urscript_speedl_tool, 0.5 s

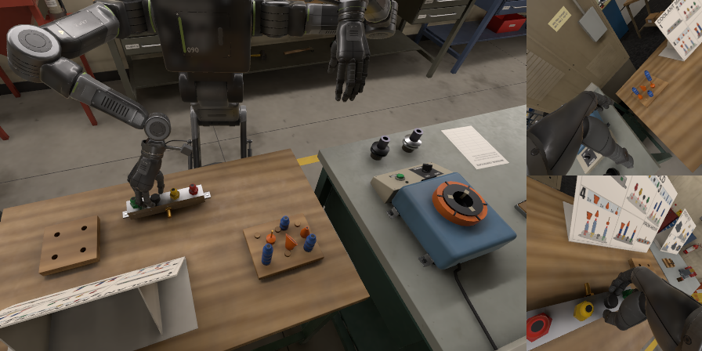R -287 741 493, 0 100 0, -41 0 -91, 34, tips 15 22 125, 24 71 125, 7 72 125, -10 41 66, -21 39 59. L 211 418 648, 0 100 0, -7 0 100, 96, tips 15 12 123, 21 -106 124, 4 -106 125, -13 -107 122, -28 -104 102. Base. Camera 1640, 4 78 62, 100 -6 0

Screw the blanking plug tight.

speedl(in_tool([-0.003, -0.001, 0.001, 0.00, 0.00, -1.89]), a=5) # right
rq_move(164) # right
set_thumb([0.000, 0.000, 0.000]) # right
set_index([0.000, 0.000, 0.000]) # right
set_middle([0.000, 0.000, 0.000]) # right
set_ring([0.000, 0.000, 0.000]) # right
set_little([0.000, 0.000, 0.000]) # right
speedl(in_tool([0.002, 0.001, -0.001, 0.00, 0.00, 0.00]), a=5) # left
rq_move(0) # left
set_thumb([0.000, 0.000, 0.000]) # left
set_index([0.000, 0.000, 0.000]) # left
set_middle([0.000, 0.000, 0.000]) # left
set_ring([0.000, 0.000, 0.000]) # left
set_little([0.000, 0.000, 0.000]) # left
set_base([0.000, 0.000, 0.000])
